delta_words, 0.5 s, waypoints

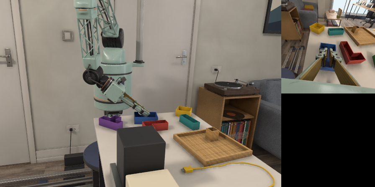R 34 402 1078, 79 61 4, 5 0 -100, 10. Camera 455, 1 26 96, 100 -3 0

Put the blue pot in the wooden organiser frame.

R up 3 tipaway 0 close 10
